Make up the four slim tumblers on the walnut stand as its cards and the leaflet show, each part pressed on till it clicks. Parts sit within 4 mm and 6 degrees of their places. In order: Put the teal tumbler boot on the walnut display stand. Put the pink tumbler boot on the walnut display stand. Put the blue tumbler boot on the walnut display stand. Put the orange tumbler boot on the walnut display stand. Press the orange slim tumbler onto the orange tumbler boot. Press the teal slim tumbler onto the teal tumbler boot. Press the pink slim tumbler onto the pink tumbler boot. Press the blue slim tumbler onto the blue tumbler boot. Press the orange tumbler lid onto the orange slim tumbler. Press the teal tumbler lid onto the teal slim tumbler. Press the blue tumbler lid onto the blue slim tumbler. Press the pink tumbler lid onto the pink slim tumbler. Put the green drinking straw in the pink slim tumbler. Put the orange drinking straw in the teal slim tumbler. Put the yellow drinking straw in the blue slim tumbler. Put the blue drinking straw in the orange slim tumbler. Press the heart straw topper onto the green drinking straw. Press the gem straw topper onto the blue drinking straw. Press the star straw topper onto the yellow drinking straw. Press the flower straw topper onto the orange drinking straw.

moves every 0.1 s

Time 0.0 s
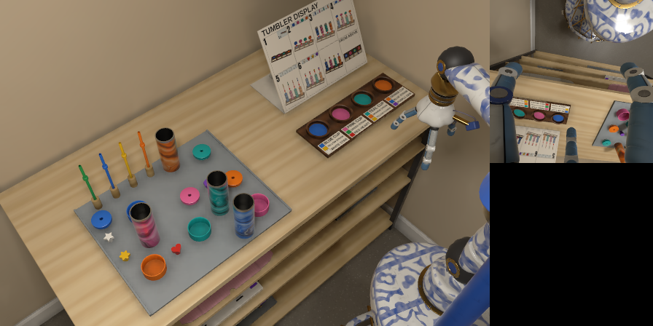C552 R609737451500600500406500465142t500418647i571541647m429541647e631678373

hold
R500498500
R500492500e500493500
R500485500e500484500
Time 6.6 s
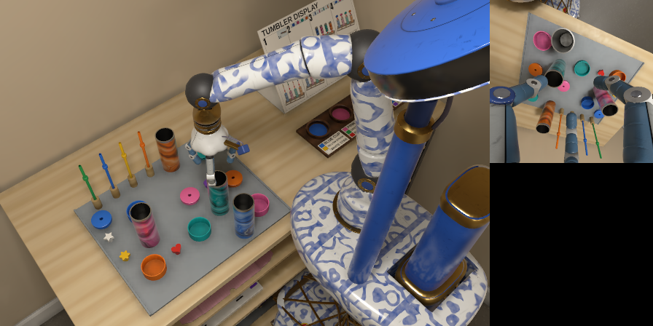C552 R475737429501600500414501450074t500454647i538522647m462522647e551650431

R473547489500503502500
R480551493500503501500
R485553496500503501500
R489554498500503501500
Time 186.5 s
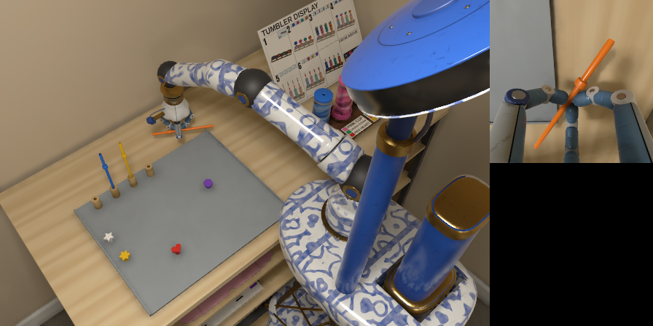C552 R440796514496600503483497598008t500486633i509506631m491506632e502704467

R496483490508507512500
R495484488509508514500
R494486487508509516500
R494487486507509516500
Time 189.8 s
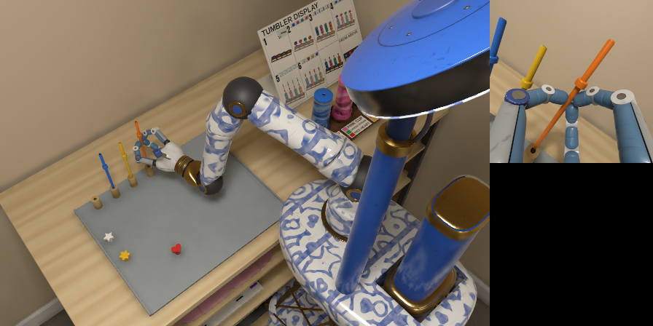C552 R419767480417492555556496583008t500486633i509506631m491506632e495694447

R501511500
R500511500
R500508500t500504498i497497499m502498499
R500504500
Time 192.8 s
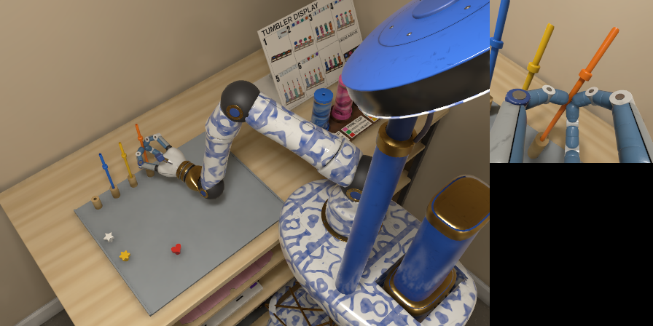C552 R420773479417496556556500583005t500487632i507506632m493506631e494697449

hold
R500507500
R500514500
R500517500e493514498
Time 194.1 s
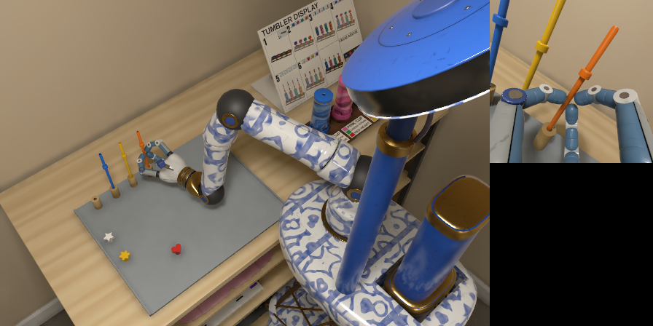C552 R419781479417496556556500583017t500482632i513508631m487508632e491704449

Rt500493501i509505502m491505502
Ri505503501m495503501
Rm498501500
hold
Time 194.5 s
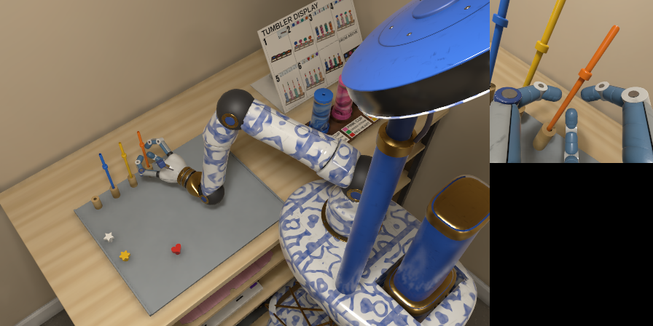C552 R419780479417496556556500583030t500477633i520512633m480511633e491704449

hold
hold
hold
hold
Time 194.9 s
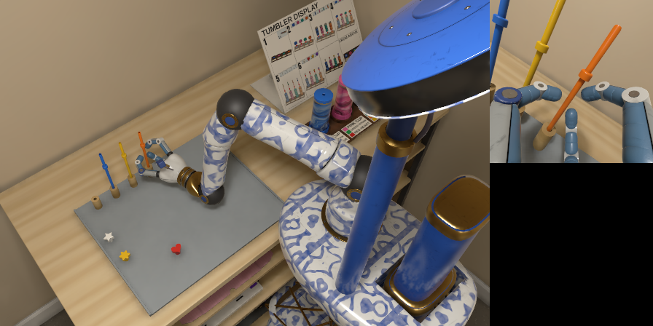C552 R419780479417496556556500583031t500477633i520512633m480511633e491704449

hold
hold
R503500498
R508500495
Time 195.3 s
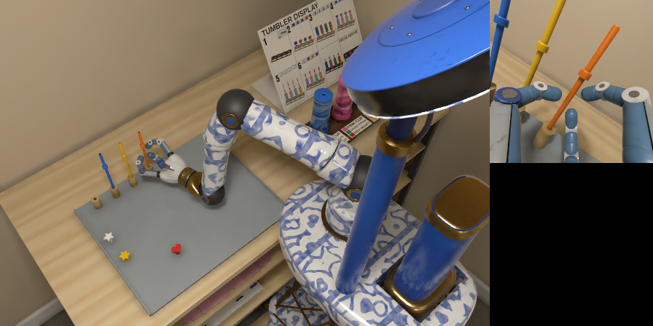C552 R420781479417496556556500583031t500477633i520512633m480511633e491704449

R513499491
R517498489
R516496489
R511491492
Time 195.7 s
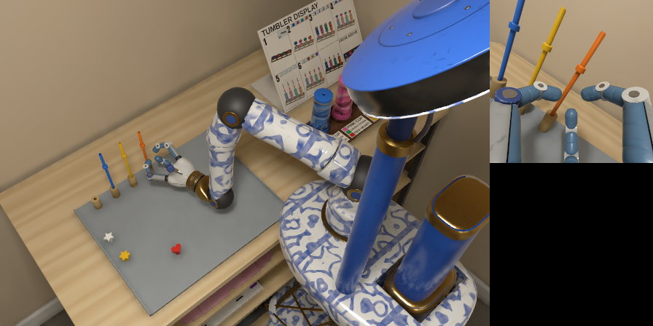C552 R427779475417496556556500583031t500477633i520512633m480511633e492702448

R506485495
R503482498
R501485500
hold
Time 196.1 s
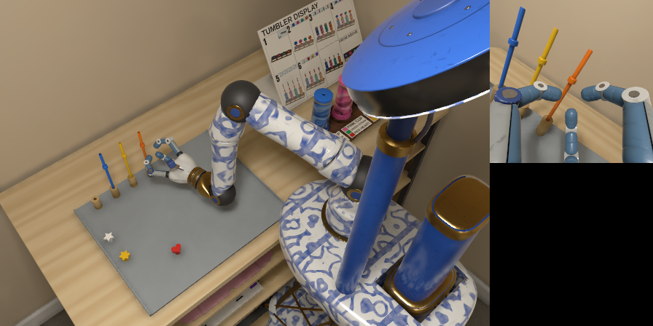C552 R428773474417496556556500583031t500477633i520512633m480511633e494696447

hold
hold
Rt500498502i502501502m498501502
Rt500486510i512507510m487508510
Rt500467515i531518516m469518516
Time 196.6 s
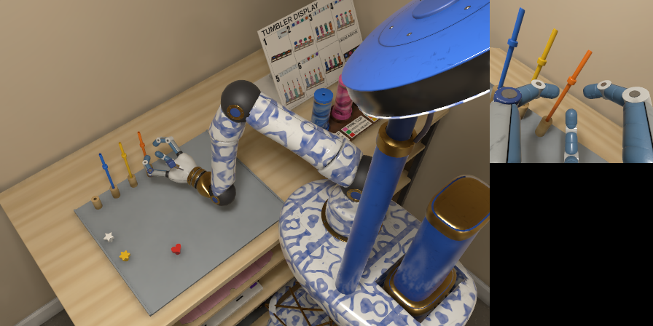C552 R428773474417496556556500583046t500469640i527515639m473515639e494696447

Rt500450512i544525512m456525512
Rt500460504i539522503m461522503
Rt500473498
hold
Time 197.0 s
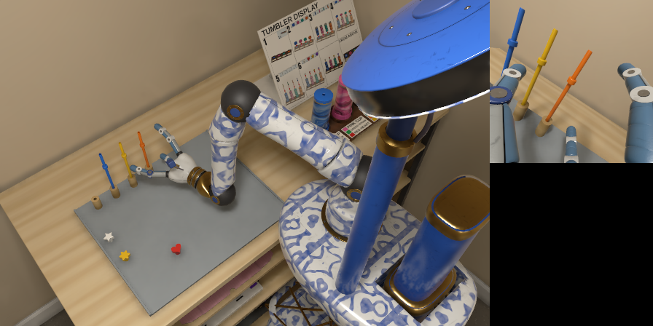C552 R428773474417496556556500583142t500421647i569540647m431540647e494696447

Ri503502499m497502499
hold
R500495500t500509500i495497500m506497500
R500488500499500499500t500513500i489494500m511494500
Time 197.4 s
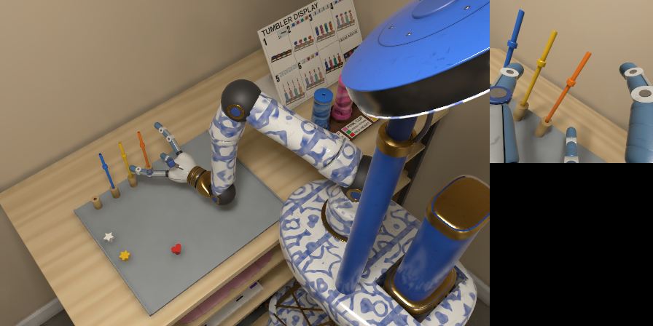C552 R428772474417496556556500583140t500423647i568539647m433539647e495695447

R500485500498500495500m511494500
R500486500496500489500t500508500i491495500m510494500
R499489501494500484500t500506500i490495500m510494500
R499489501493500482500t500505500i490494500m510494500
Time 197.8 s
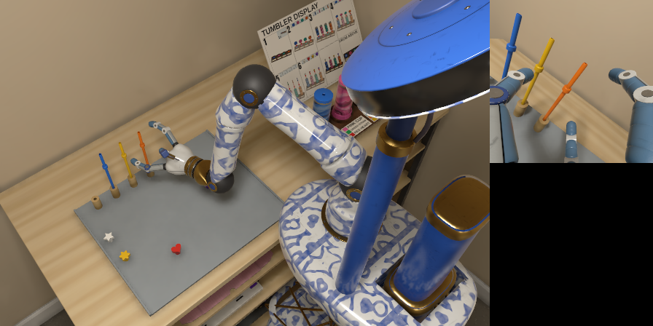C552 R427767474418514556556495583112t500435647i555532647m446531647e502683445

R498489501493499482500t500505500i490494500m510494500
R498490501492499482500t500506500i490494500m510494500
R498490501492499482500t500507500i490494500m510494500
R498489501492498482500t500508500i490494500m510494500
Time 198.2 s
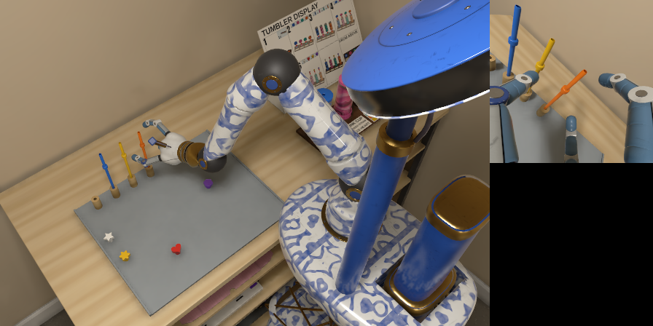C552 R427764474424540552553490584088t500442647i543525647m458524647e513669441

R498489501492498482500t500509500i490494500m510494500
R499490501492498482500t500509500i490494500m511494500
R500491501493498483500t500509500i489494500m511494500
R500494501493498484500t500510500i489494500m511494500
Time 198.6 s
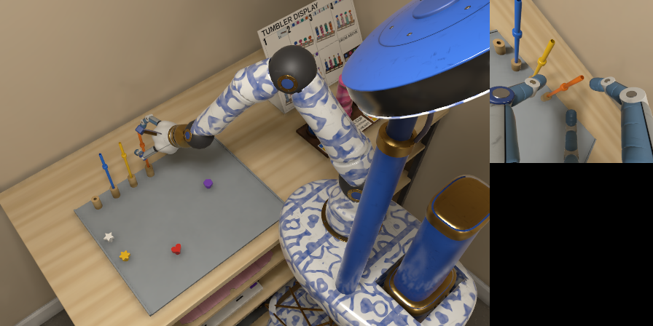C552 R427761475436562545547486587062t500453647i531518647m470517647e521662435

R496495500492497486500t500512500i489494500m511494500e491498458
R490494497493495490500t500512500i489494500m511494500
R493491497495497491500t500513500i489494500m510494500e478513441
R500492501496499490500t500513500i495497500m505497500e483515458
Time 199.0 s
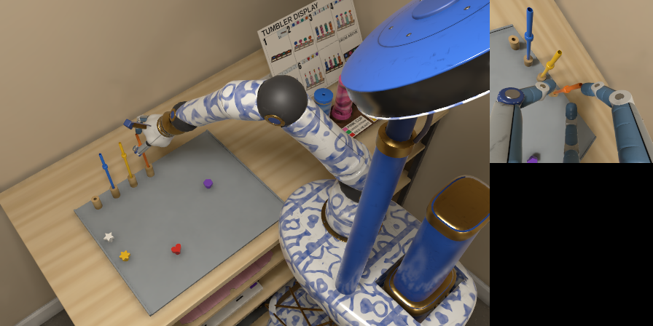C552 R424758474443575535540488591034t500469647i519512647m482510647e515664416

R504494506495500486500t500514499i500499499m504498499e483516472
R499492504494498484500t500504499i495496498m505497498e481518485
R496492503493497483500t500511495i482489491m517490491
R496493504492497483500t500502500i499499500m500500501
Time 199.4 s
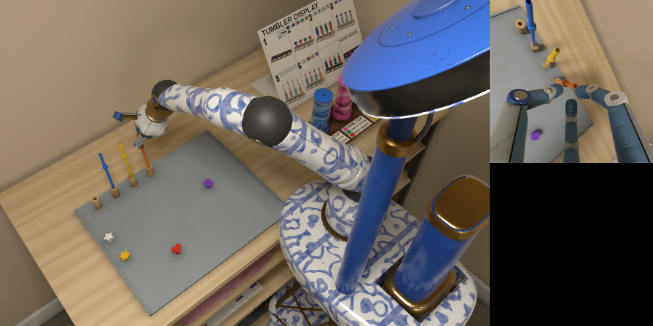C552 R424755475461588526534488593010t500481644i509505643m492505643e507671408

R496493504491497484500t500503501i503501502m496502502
R496493504491496484500t500500502
R496493504491496484500t500507497i491495496m508496496
R496493503490496484500t500501500i501501500m498501500
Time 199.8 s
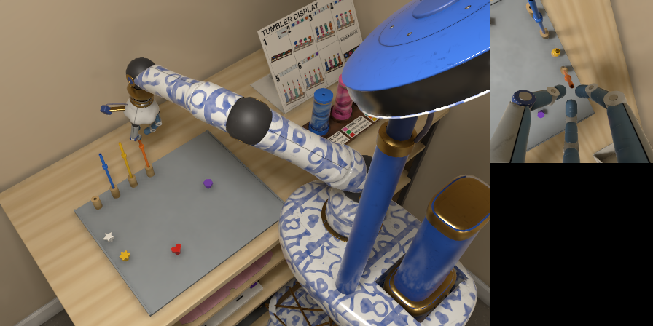C552 R423752476482598513527492596011t500485645i511506645m490506644e499679417

R495493503490496485500m497502501
R494493504490496486500
R495496504492497489500
R495500504495498495500
